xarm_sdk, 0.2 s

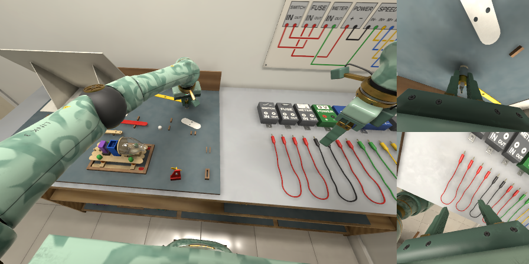R 423 -333 191, 0 -1 -100, 68 -73 0, 69. L 683 111 43, 32 10 -94, -31 95 0, 18. Base. Camera 143 6 514, 62 6 -78, 9 -100 0
right.set_servo_cartesian([423.2, -332.8, 190.8, 179.8, 0.4, 42.8])
right.set_gripper_position(537)
left.set_servo_cartesian([682.6, 110.5, 43.5, -179.9, 19.8, -162.0])
left.set_gripper_position(136)
base.move(0.0, 0.0, 0.0)

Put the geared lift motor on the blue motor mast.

right.set_servo_cartesian([423.0, -332.6, 190.9, 179.8, 0.4, 42.8])
left.set_servo_cartesian([683.0, 111.4, 46.8, -179.9, 19.9, -162.0])
left.set_gripper_position(0)
base.move(0.0, -0.1, 0.0)
